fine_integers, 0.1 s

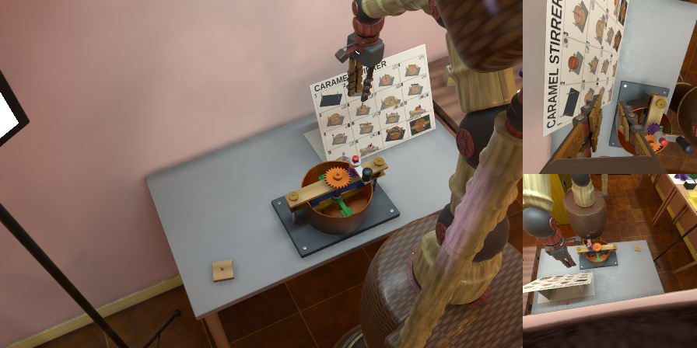R 555 -214 1098, -1 1 -100, -100 0 1, 28. Camera -149 565 2067, 52 -31 -79, -59 -81 -7
55514,-21428,109761,22168,-22220,-186,2821

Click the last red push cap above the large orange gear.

59506,-25223,110363,20547,-23694,-24,2823
